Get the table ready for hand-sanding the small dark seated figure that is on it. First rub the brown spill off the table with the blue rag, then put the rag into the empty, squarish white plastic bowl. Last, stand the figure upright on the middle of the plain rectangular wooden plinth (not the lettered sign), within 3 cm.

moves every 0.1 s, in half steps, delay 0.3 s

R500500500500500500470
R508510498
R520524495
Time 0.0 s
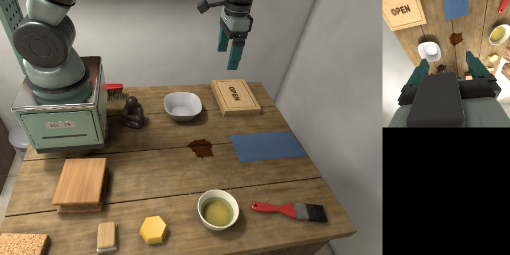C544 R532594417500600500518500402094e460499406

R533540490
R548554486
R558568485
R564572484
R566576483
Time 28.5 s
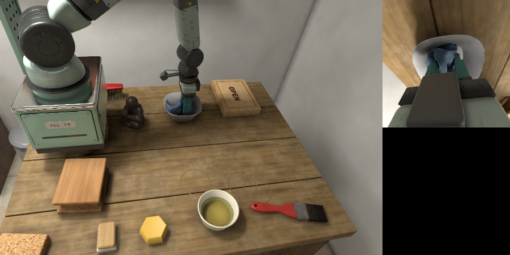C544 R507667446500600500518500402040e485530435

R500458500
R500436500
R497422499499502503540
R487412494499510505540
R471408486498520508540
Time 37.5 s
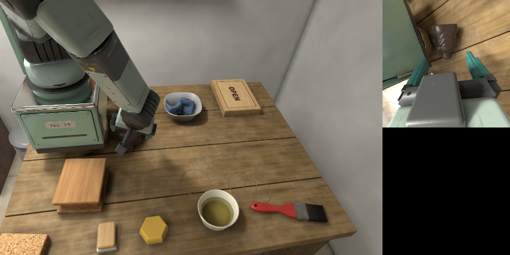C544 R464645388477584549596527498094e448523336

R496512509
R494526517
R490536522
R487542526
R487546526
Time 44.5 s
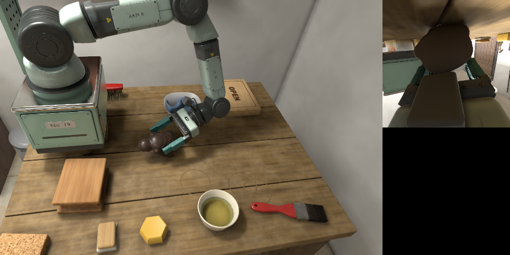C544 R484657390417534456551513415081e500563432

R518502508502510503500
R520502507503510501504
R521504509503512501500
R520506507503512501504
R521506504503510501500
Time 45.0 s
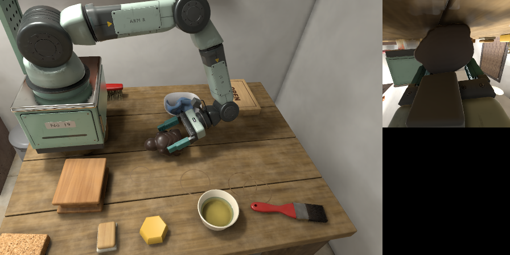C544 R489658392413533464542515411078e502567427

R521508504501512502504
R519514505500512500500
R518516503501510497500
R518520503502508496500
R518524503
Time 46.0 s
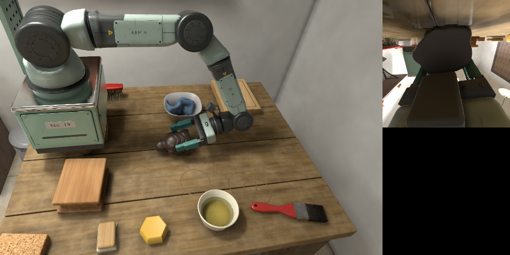C544 R497658394406528479526517405071e505575419

R500504500499500498500
hold
R499502498
R499500498
R500500500500500500500
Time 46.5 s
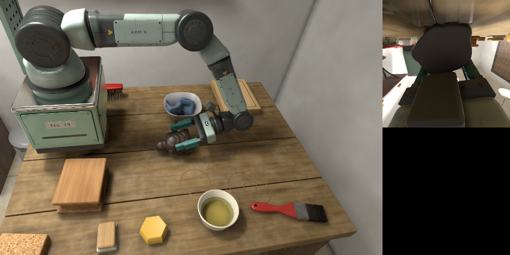C544 R496657394406528479526517405068e505575418

hold
R500502500500500500504
hold
R500504500499500498527
R500504500
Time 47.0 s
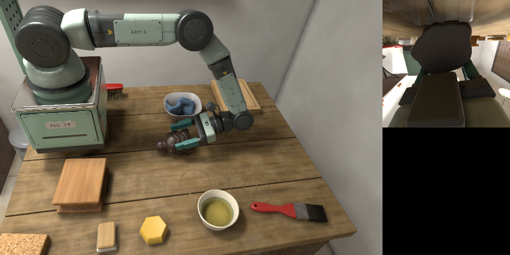C544 R496657394406528480526517405066e505575418

hold
hold
hold
hold
hold
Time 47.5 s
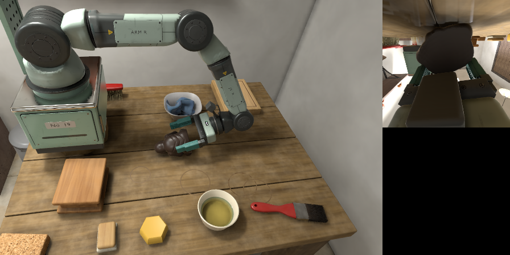C544 R496657394406528480526517405091e505575418

R500494500
R499490498501498497500
R500486500502500487500
R501484502504502475500
R503484501505504460500
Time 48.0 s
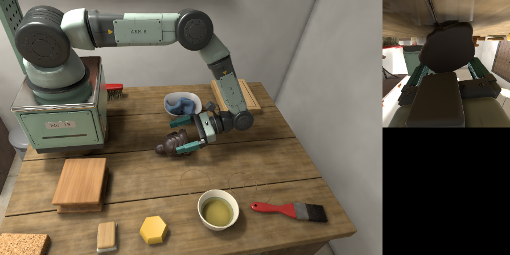C544 R496657394406529479526516405093e505574418

R504484502506504450500
R504484502508504445500
R504484502508504445500
R504482502507504443500
R504482502508504442500
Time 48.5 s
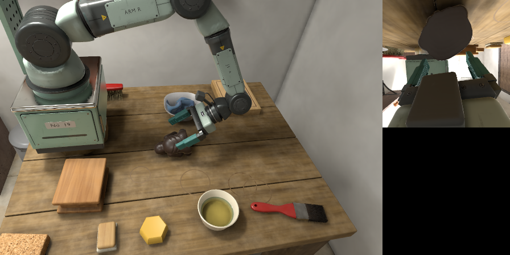C544 R497653395420558483529511405093e502554419

R502482503508506442500
R502482503508506445500
R500482504508504445500
R499482503508504445500
R499484503508504442500
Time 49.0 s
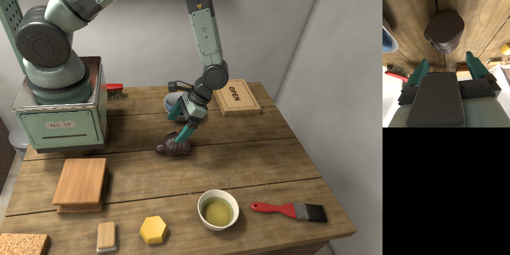C544 R497648395460591491528503404093e488525416

R502486503507504443500
R503488501505504453500
R504490500505504465500
R504492500503502477500
hold
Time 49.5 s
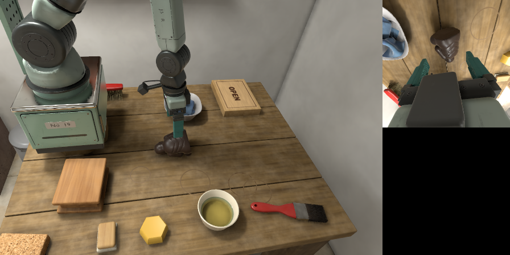C544 R497644396509600498524496403093e473507403

hold
hold
R499516498
R500532496
R501544495501500495500
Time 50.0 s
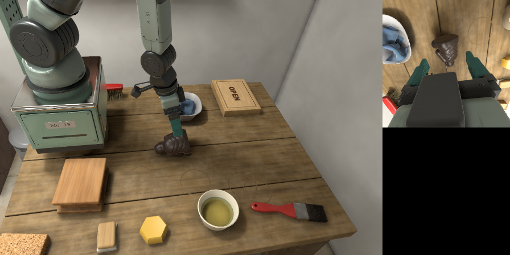C544 R497643396522597499522494403093e470505392

R503550494503502489500
R504550495503502485500e547562438
R508550498505502481500e546570436
R509548499506502478500e544578440
R510544501506504478500e539578448
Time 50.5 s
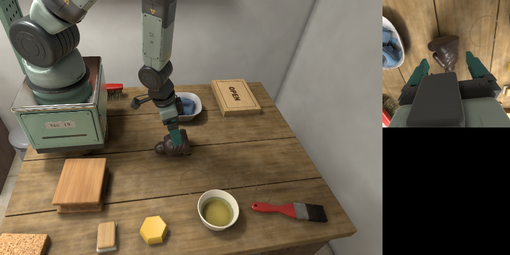C544 R498653395527596500521495402093e478514386

R509538504504504484500e532570459
R506530503504502486500e523556471
R504524500e516540484
R503518501e510524494
hold
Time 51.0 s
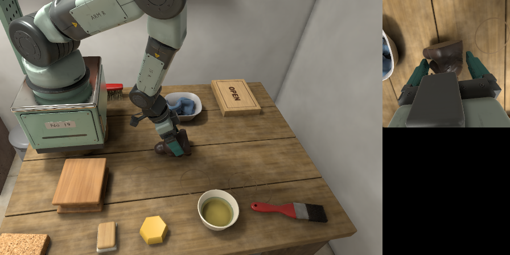C544 R500665395543590504518495402093e489533371

R500502500
hold
R500500500500500500492
hold
hold
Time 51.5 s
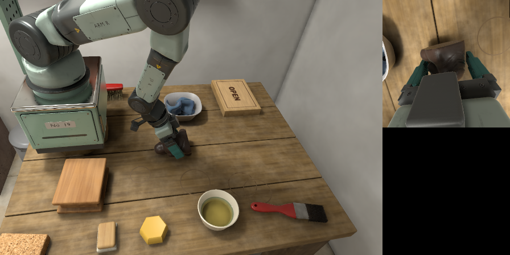C544 R501668395545589504518496402093e492539369

R500500500500500500492
R499500498500500500492
hold
hold
hold
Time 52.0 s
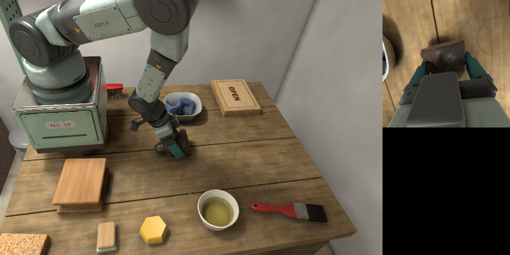C544 R501668396545589504518496402086e492539369

R499494498497500511500
R496488498495500524500
R497484499494500529500
R496484500494500529500
R496482500492500530500
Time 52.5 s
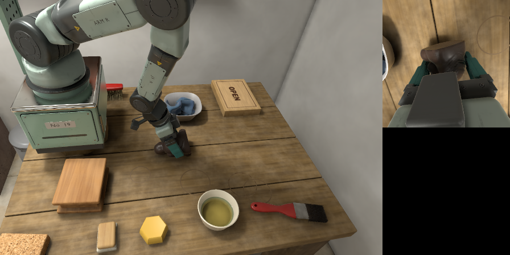C544 R500667395540592503518495402085e491538370

R496484500493500532500
R497488499494500534500
R497488499492500535500
R497488502492500535500
R497490502492500535500
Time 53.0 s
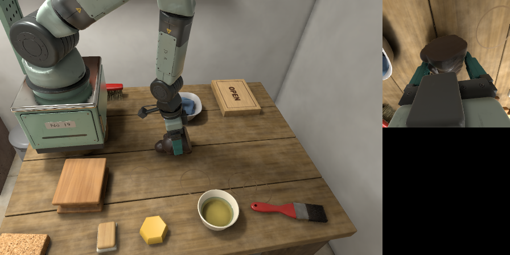C544 R499664395512599497519495402085e488525389

R497490499491500537500
R497490499491498537500
R496492498491498537500
R495494499491500537500
R495494499491500537500
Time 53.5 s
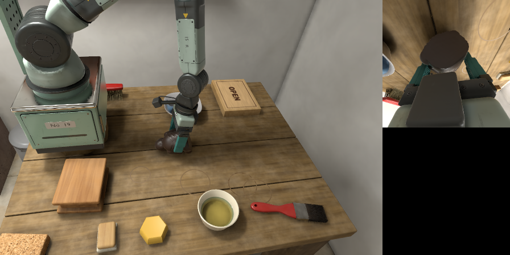C544 R498661395479597491521495402084e489527416

R497496499492500539500
R497498499492500539500
R496498500491500537500
R497498499491500537492e521566513
R497498499493500536500e521570509
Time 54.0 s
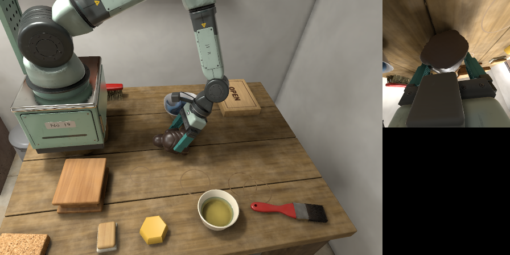C544 R497660395447583484523496403084e494539427

R497500499492500535500
R497502499492500535500
R497506499495500535500
R495510499497502534500
R495514499496500530500
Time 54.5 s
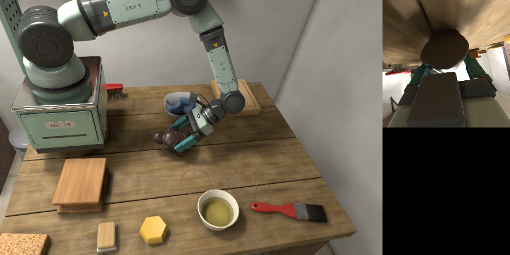C544 R497660395423559478524496403084e499557430

R495520499496500530500
R495524496498500529500
R500498500501500497500
R500500500502500492500
hold
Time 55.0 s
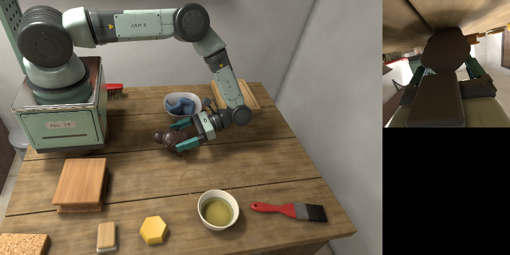C544 R497658395408531475525497403085e503575428

hold
hold
R499508498502500499492
R499506498
R497504499
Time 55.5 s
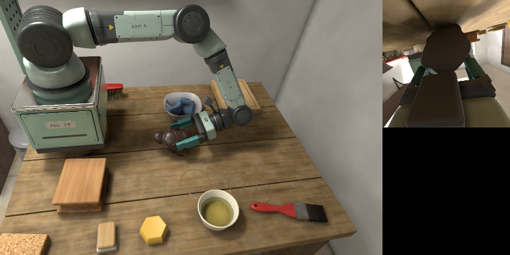C544 R497657395408531476524496403082e503575427

R497502499
hold
R503502501
R507502500503500498500
R512502500
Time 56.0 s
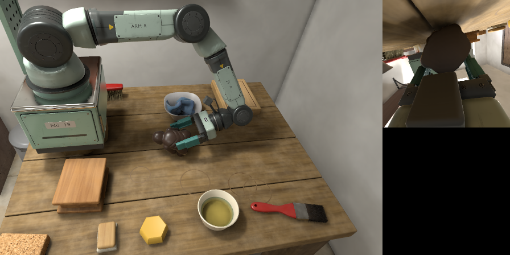C544 R497657395408531475524496403082e503575427

R514502501505500497500
R514504501505500497500
R516504500507500496500
R519504501
R519506501506500494500
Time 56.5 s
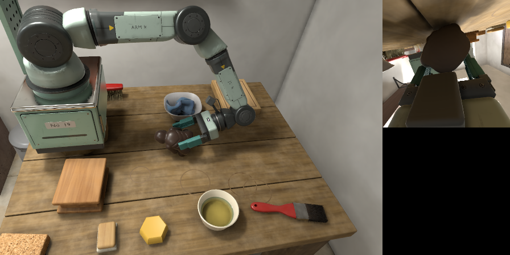C544 R499657395408532476524497403081e503576426

R519506501507502496500
R520506502507502496500
R520508502506500494500
R520508502506500494500
R514508501
